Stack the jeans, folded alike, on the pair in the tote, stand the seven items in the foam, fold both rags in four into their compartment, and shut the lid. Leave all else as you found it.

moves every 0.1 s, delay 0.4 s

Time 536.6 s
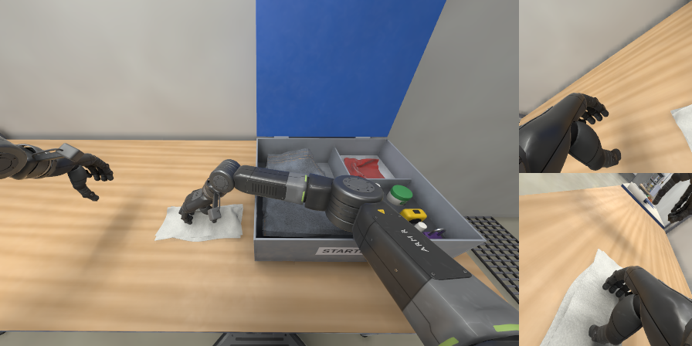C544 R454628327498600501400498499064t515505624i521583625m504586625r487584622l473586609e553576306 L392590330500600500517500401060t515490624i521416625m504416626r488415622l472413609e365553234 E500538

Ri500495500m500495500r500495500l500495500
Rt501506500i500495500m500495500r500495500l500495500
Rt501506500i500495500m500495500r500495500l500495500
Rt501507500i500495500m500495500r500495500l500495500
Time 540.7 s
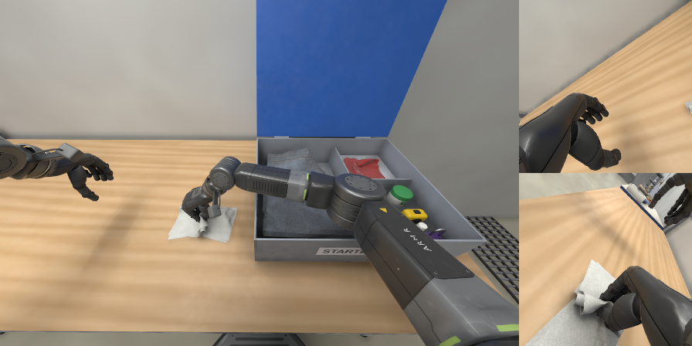C545 R454624327498600500400498499000t514535624i521547625m504548626r487548622l472549609e553574306 L392590330500600500517500401060t515490624i521416625m504416626r488415622l472413609e365553234 E500538

R501476499
R501477500e498485502
R500477499
R501477499
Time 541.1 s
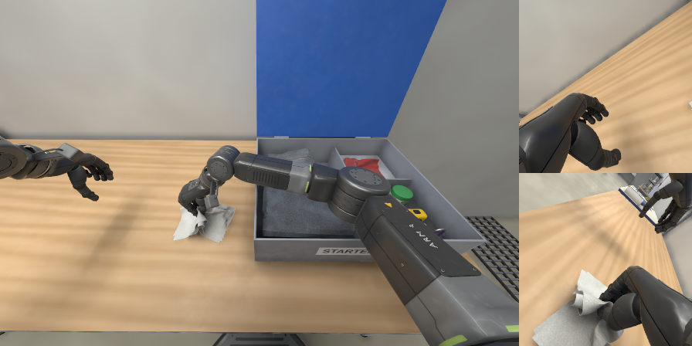C544 R454616327498600500400498499000t513536624i521547625m504548626r487548622l472549609e553570307 L392590330500600500517500401060t515490624i521416625m504416626r488415622l472413609e365553234 E500538

R501477499500501499500
R501476500
R500476499
R501477500
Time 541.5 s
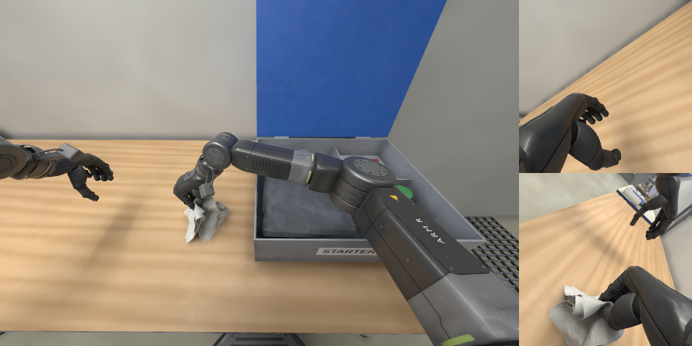C544 R454607327499600500400499500000t513537624i521547625m503548626r487548622l472549609e553564308 L392590330500600500517500401060t515490624i521416625m504416626r488415622l472413609e365553234 E500538

R502476500
R503476501500501500500
R502476500
R503475501e497484500
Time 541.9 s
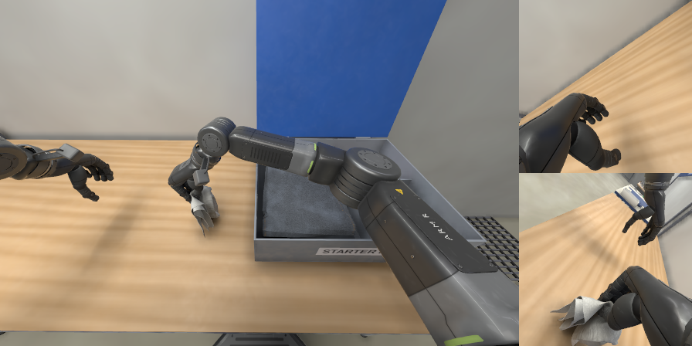C544 R454599327500600500400500501000t513537623i521547625m503549626r487548622l472549609e553559308 L392590330500600500517500401060t515490624i521416625m504416626r488415622l472413609e365553234 E500538

R503477501e497484500
R504478502500501500500
R504479502
R505479503
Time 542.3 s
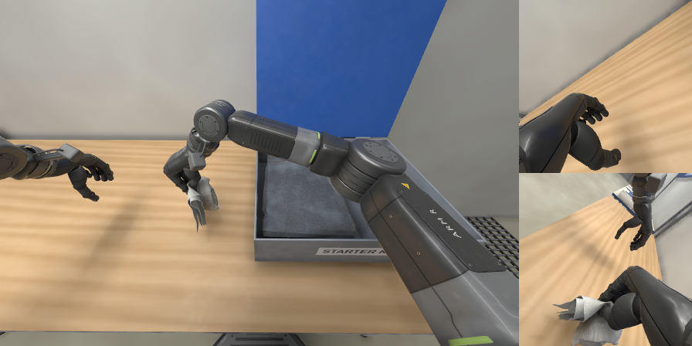C544 R454588327500600500400500502000t513537623i521547625m503549626r487548622l472549609e552554309 L392590330500600500517500401060t515490624i521416625m504416626r488415622l472413609e365553234 E500538

R506481504500500499500
R509482505500501498500
R512484505500501498500
R515484506500501498500
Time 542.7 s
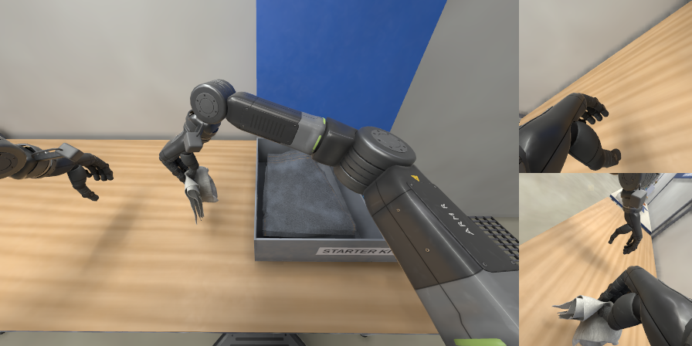C545 R455579328500600499400500502000t513538623i521547625m503549626r487548622l472549609e552548308 L392590330500600500517500401060t515490624i521416625m504416626r488415622l472413609e365552234 E500538

R518485507500501498500
R517487507500501498500
R515490506
R512493504500500499500
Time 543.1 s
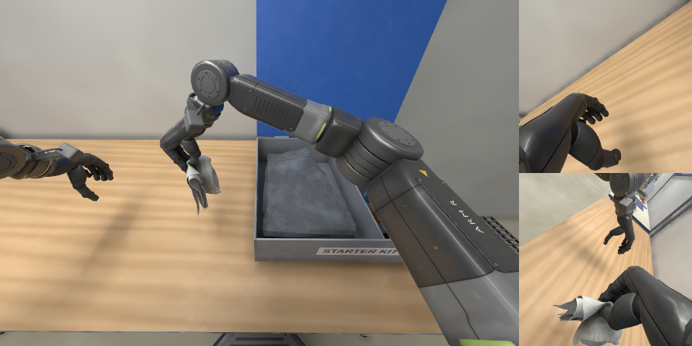C545 R458573330501600499400501503000t513538623i521547625m503549626r487548622l472549609e553545308 L392590330500600500517500401060t515490624i521416625m504416626r488415622l472413609e365552234 E500538

R509495503500500499500
R505497501
hold
hold
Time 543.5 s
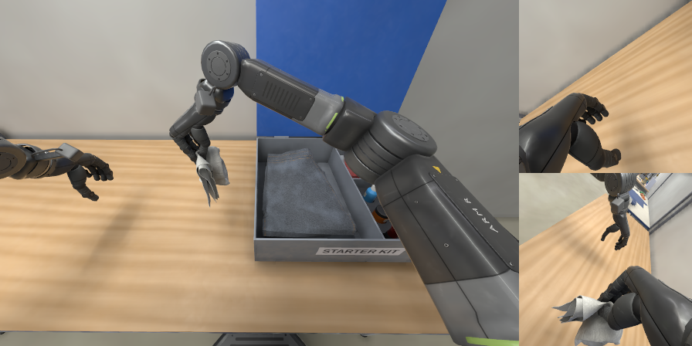C545 R465567334504600499400504504000t513538623i521547625m503549626r487548622l472549609e555542308 L392590330500600500517500401060t515490624i521416625m504416626r488415622l472413609e365552234 E500538

hold
hold
hold
hold
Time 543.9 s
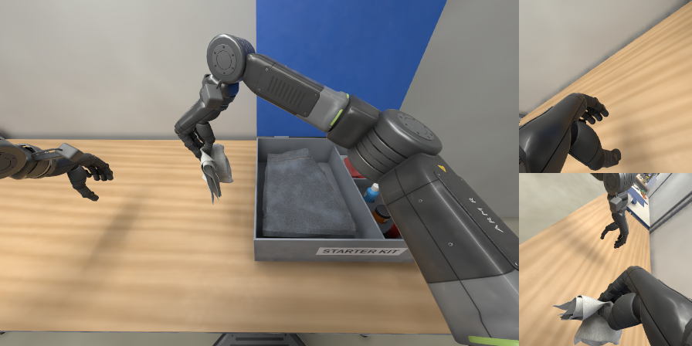C545 R467566335505600499400505504000t513538623i521548625m503549626r487548622l472549609e556541308 L392590330500600500517500401060t515490624i521416625m504416626r488415622l472413609e365552234 E500538

B500496500
B500485500
B500469500
B500455500
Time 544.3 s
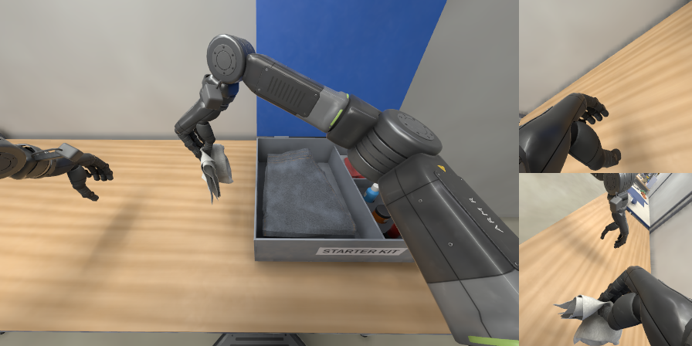C545 R467566335505600499400505504000t513538623i521548625m503549626r487548622l472549609e556541308 L392590330500600500517500401060t515490624i521416625m504416626r488415622l472413609e365552234 E500538

B500444500
B499440499
B499439499
B500443500
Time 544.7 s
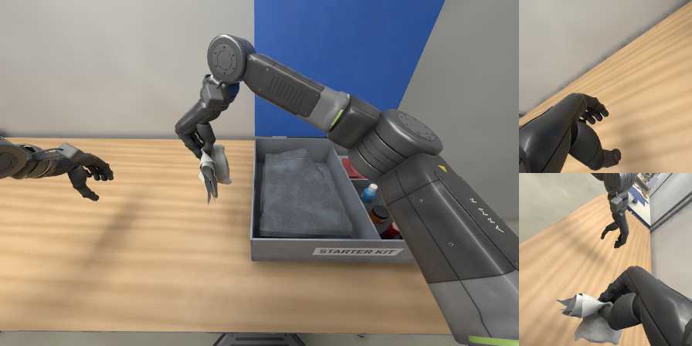C545 R468566335506600499400506504000t513538623i521548625m503549626r487548622l472549609e561541308 L393590330501600500517500401060t515490624i521416625m504416626r488415622l472413609e369552234 E500538

B500452500
B500464500
B500478500
hold
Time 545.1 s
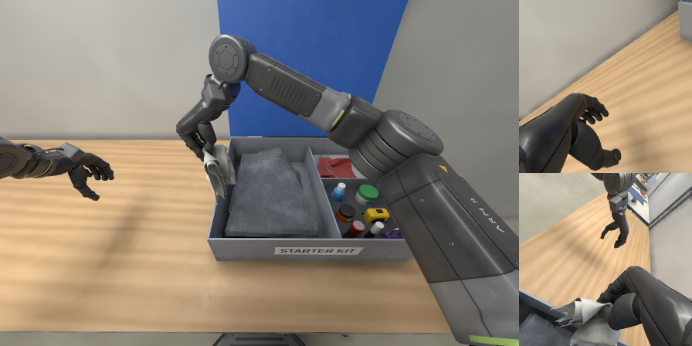C545 R467566335505600499400505504000t513538623i521548625m503549626r487548622l472549609e556542308 L392589330500600500517500401060t515490624i521416625m504416626r488415622l472413609e364552234 E500538

hold
hold
hold
hold
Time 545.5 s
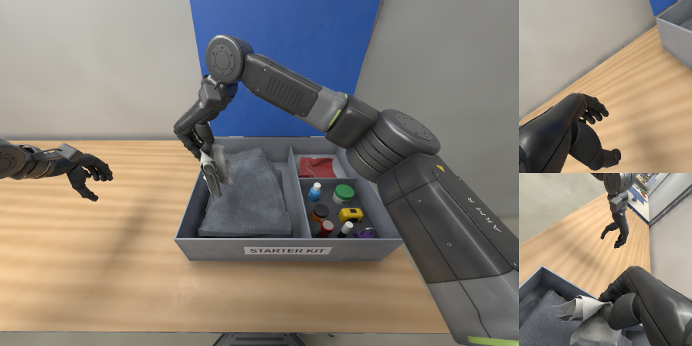C545 R466566335505600499400505504000t513538623i521548625m503549626r487548622l472549609e554541308 L391589330500600500517500401060t515490624i521416625m504416626r488415622l472413609e363553234 E500538

hold
hold
hold
hold
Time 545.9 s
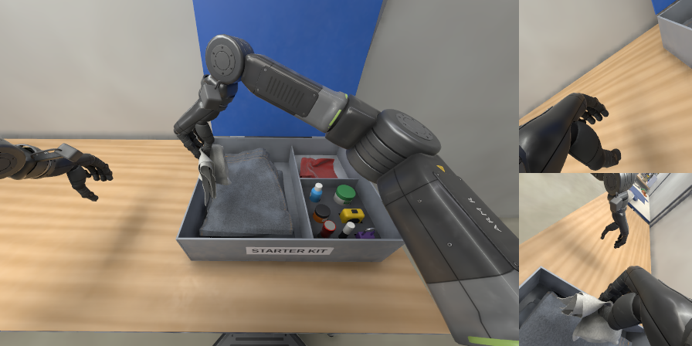C545 R467566335506600499400506504000t513538623i521548625m503549626r487548622l472549609e557541308 L392590330501600500517500401060t515490624i521416625m504416626r488415622l472413609e366553234 E500538

hold
hold
hold
hold
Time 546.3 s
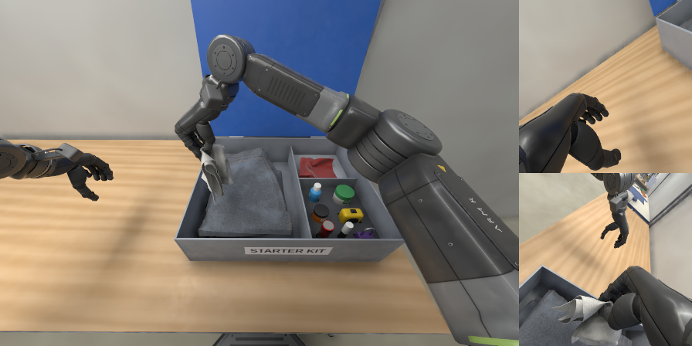C545 R467566335505600499400505504000t513538623i521548625m503549626r487548622l472549609e556541308 L392589330500600500517500401060t515490624i521416625m504416626r488415622l472413609e365552234 E500538

hold
hold
hold
hold
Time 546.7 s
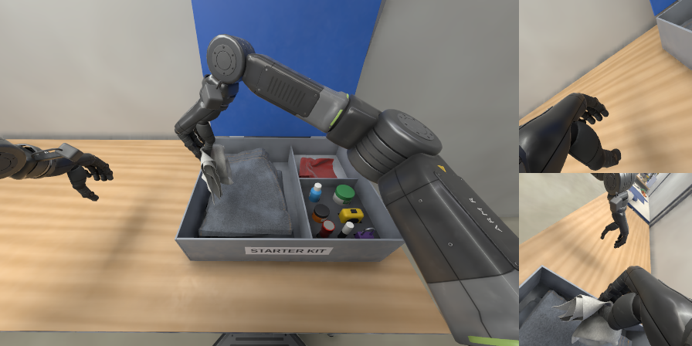C545 R467566335505600499400505504000t513538623i521548625m503549626r487548622l472549609e556541308 L392590330500600500517500401060t515490624i521416625m504416626r488415622l472413609e365552234 E500538

hold
hold
hold
hold
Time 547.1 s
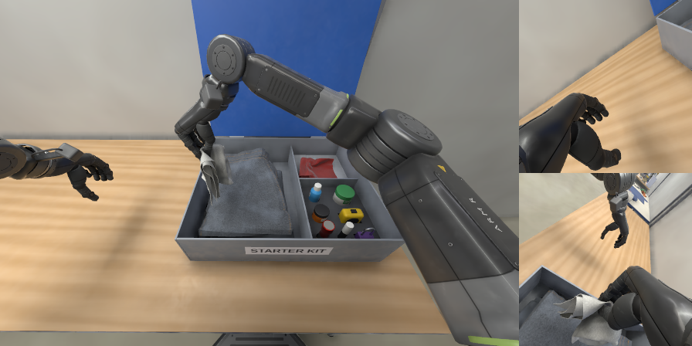C545 R467566335505600499400505504000t513538623i521548625m503549626r487548622l472549609e556541308 L392590330500600500517500401060t515490624i521416625m504416626r488415622l472413609e365552234 E500538

hold
hold
hold
hold
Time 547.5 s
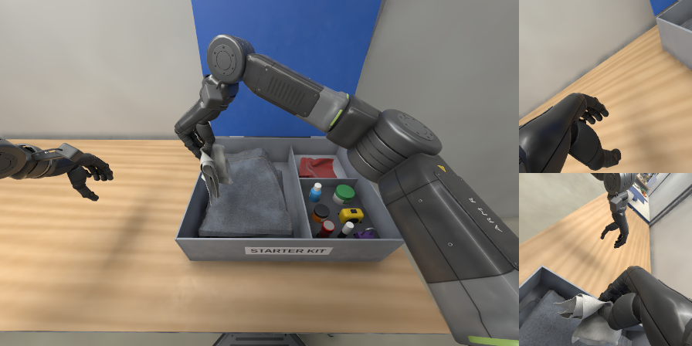C545 R467566335505600499400505504000t513538623i521548625m503549626r487548622l472549609e556541308 L392590330500600500517500401060t515490624i521416625m504416626r488415622l472413609e365552234 E500538

hold
hold
hold
hold
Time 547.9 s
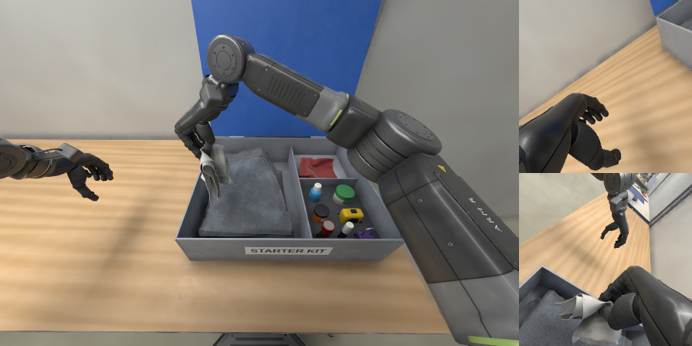C545 R467566335505600499400505504000t513538623i521548625m503549626r487548622l472549609e556541308 L392590330500600500517500401060t515490624i521416625m504416626r488415622l472413609e365552234 E500538

R505499500
R509499502
R514499505
R518499507500500499500
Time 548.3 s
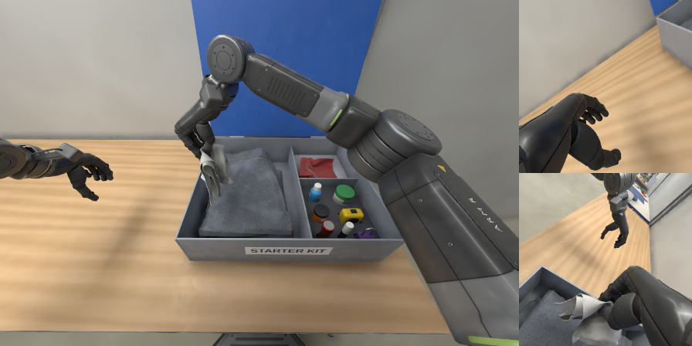C545 R467566335505600499400505504000t513538623i521548625m503549626r487548622l472549609e556541308 L392590330500600500517500401060t515490624i521416625m504416626r488415622l472413609e365552234 E500538

R523499509
R525498509
R526498510
R526499510500500499500
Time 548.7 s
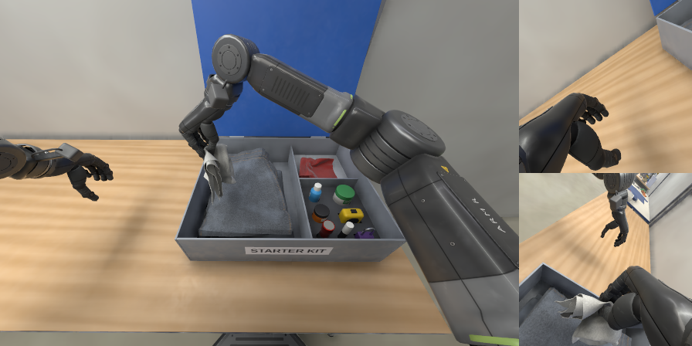C545 R470566336505600499400505504000t513538623i521548625m503549626r487548622l472549609e558542308 L392590330500600500517500401060t515490624i521416625m504416626r488415622l472413609e365552234 E500538

R527500510
R526499510500500499500
R526499510500500499500e513498498
R526499510
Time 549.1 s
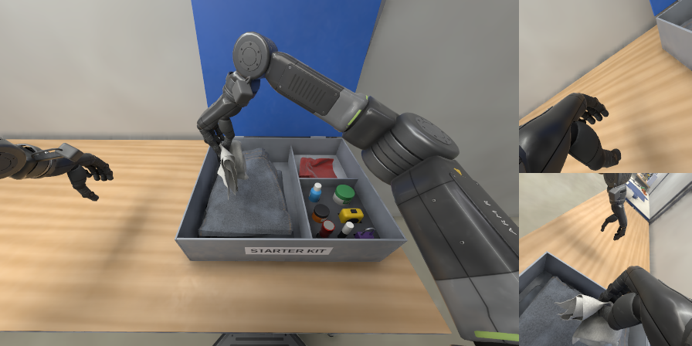C545 R479566340506600499400506504000t513538623i521548625m503549626r487548622l472549609e564543308 L392590330500600500517500401060t515490624i521416625m504416626r488415622l472413609e365552234 E500538

R526499510501500499500
R526500511
R526499511500500499500
R526499510500500499500
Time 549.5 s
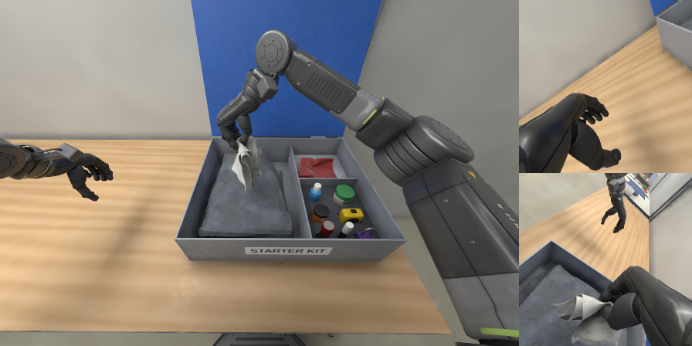C545 R489567345507600499400508504000t513538623i521548625m503549626r487548622l472549609e570544307 L392590330500600500517500401060t515490624i521416625m504416626r488415622l472413609e365553234 E500538

R526499510500500499500
R526500510500500498500
R526500510500500498500
R526500510500500498500
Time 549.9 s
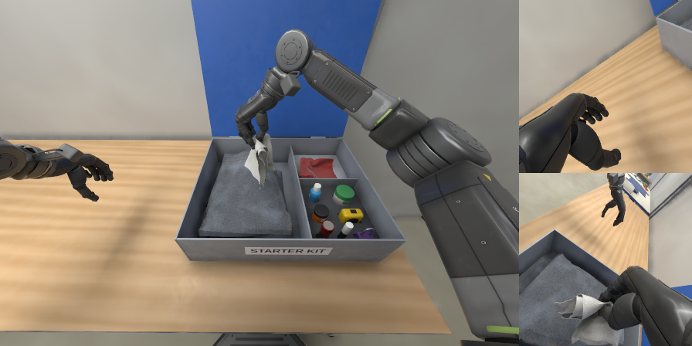C544 R500567350509600499400509504000t513538623i522548625m503549626r487548622l472549609e575544306 L392590330500600500517500401060t515490624i521416625m504416626r488415622l472413609e365553234 E500538

R526500511500500497500e505495498
R526500512500500497500e504494498
R526500512501500496500
R526501512501500496500
